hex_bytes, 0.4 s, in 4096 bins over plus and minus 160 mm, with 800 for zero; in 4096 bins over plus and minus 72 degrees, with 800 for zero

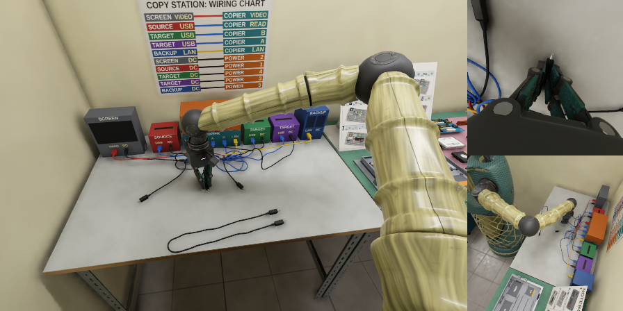R -106 594 568, 3 100 -6, -90 0 -44, 11. Base. Head -18 40. Camera 1413, 0 64 77, 100 0 0

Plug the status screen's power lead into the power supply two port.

7FE7F86C17FA802847EBE800800800800800
